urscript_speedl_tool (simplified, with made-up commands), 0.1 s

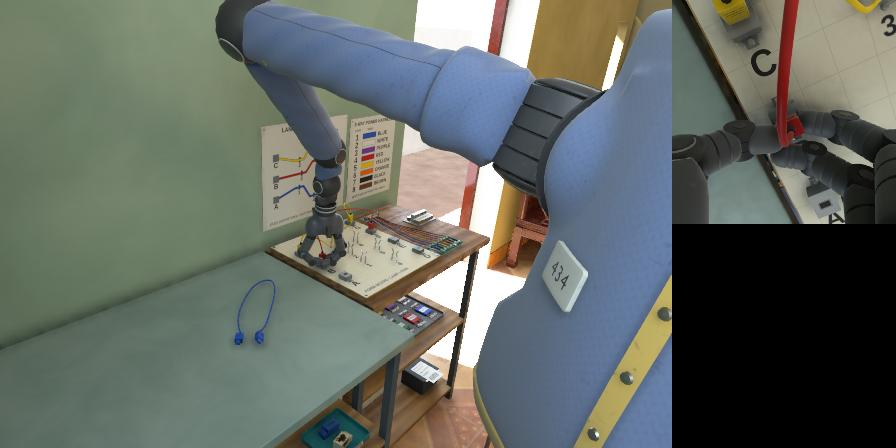R -12 654 1212, -2 99 12, 95 -2 32, 0, tips 0 -11 156, 15 19 159, -15 -1 156. Base. Camera 684, 2 40 92, 100 -5 0

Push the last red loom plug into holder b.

speedl(in_tool([0.004, 0.004, -0.019, 0.00, 0.00, 0.00]), a=5)
rq_move(255)
set_thumb([0.000, 0.000, 0.000])
set_index([0.000, 0.000, 0.000])
set_middle([0.000, 0.000, 0.000])
set_base([0.000, 0.000, 0.00])
